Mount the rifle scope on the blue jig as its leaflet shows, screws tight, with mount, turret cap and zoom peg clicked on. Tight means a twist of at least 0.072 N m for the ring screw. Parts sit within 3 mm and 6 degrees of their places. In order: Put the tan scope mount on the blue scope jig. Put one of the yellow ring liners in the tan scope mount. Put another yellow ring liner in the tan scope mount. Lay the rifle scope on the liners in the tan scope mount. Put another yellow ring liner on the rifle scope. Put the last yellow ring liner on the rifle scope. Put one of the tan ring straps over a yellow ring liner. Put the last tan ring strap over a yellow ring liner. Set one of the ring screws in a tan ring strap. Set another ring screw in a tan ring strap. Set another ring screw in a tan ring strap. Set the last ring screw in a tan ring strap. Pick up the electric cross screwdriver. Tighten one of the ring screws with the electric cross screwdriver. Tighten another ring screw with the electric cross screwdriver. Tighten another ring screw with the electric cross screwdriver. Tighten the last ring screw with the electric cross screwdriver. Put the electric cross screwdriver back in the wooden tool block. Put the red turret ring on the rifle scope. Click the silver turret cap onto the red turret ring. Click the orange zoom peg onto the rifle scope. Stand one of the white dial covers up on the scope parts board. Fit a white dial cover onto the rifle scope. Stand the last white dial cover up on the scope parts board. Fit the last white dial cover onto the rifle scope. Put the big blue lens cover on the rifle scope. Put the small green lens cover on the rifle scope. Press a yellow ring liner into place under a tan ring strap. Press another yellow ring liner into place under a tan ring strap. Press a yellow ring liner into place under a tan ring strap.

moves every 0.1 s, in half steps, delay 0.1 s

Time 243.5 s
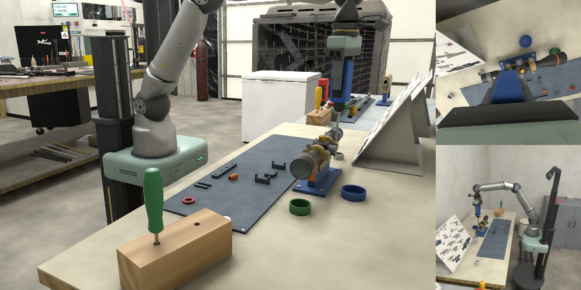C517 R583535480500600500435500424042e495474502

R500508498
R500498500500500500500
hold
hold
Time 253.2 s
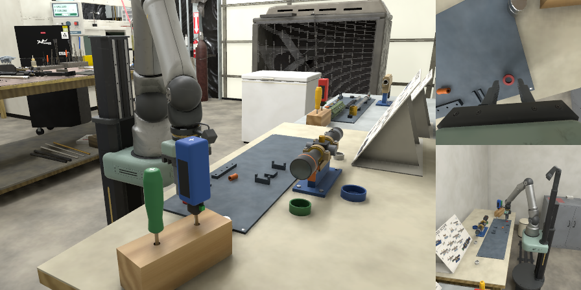C517 R484591440501600500429500430040e458464495

R498526502
R498514500
hold
hold
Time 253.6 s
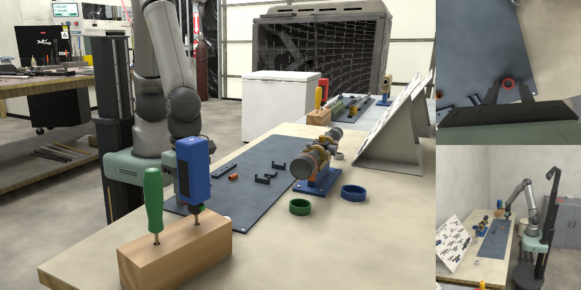C517 R484596440501600500429500430040e459466491

hold
R500500500500500500460
hold
hold
hold
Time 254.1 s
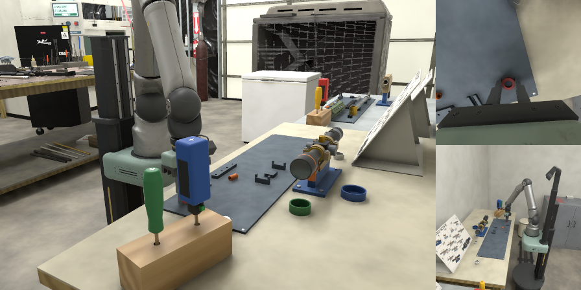C517 R484596440501600500429500430028e459466491

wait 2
R500482500
R502466500
R512466505
R527474509
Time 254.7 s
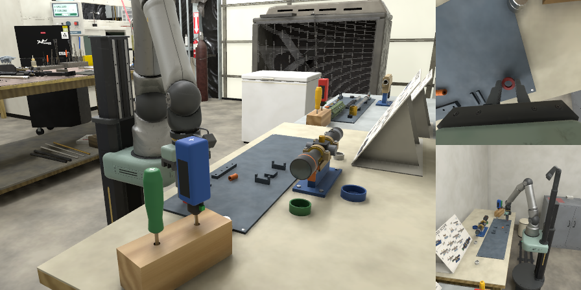C517 R484591441501600500429500430028e458465493

R554470519
R581462532
R601458539
R609456540
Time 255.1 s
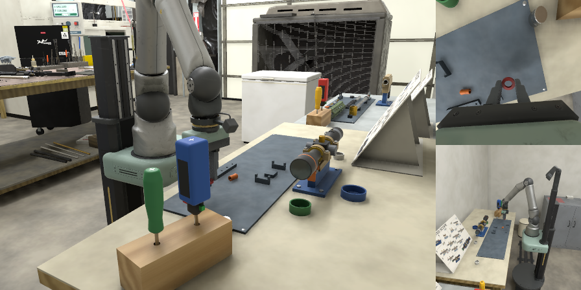C517 R498584446500600500429500430028e460463499

R611458542
R612458544
R612458544
R613458542
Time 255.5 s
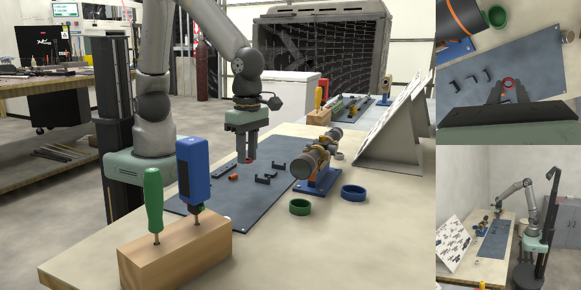C517 R523574455500600500429500430028e466463503

R613456542
R613458542500500500500
R613460542
R611466542
